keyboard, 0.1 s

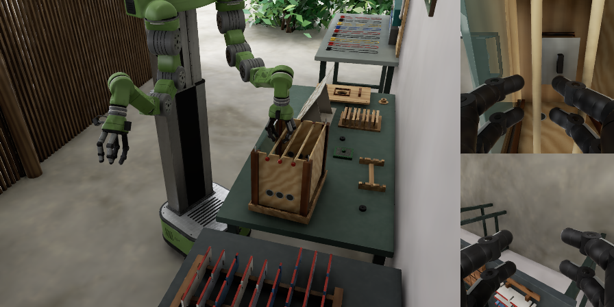R -430 733 1142, -16 82 -55, 22 57 79, 46, tips 18 -31 147, 18 31 147, -18 31 147, -18 -31 147. L 170 817 1399, 0 100 0, 91 0 -42, 26, tips 18 21 147, 18 -21 147, -18 -21 147, -18 21 147. Base. Camera 1085, -2 54 84, 100 4 0

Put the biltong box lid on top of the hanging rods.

R> x1 L> r12
